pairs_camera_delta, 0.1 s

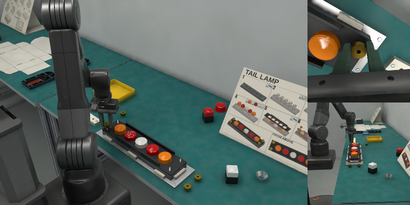R -201 93 1378, 2 83 55, -99 -7 15, 25. Base. Camera 902, -2 -83 -55

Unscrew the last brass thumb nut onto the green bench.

position x=-1 y=-23 z=-5 rotation rx=+0.1 ry=+2.9 rz=+1.9 grip=-25 | base forward=+0 left=+0 turn_left=+0.0
